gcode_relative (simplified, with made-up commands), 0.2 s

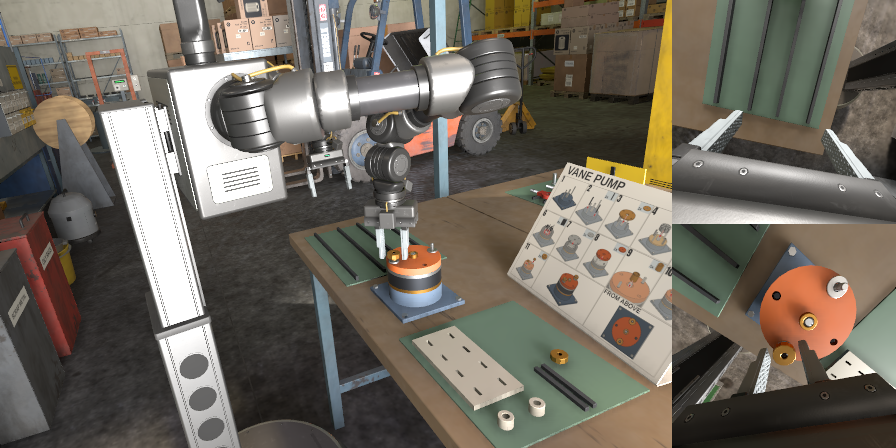R 347 -211 125, 0 0 -100, 71 -71 0, 40. L 428 264 148, -2 -25 -97, -100 9 0, 110. Base. Camera -148 -1005 575, 39 85 -37, 89 -45 -11

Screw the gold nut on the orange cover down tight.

T1 G91 G1 X0.0 Y0.0 Z0.0 A0.0 B0.0 C23.9 S40.2
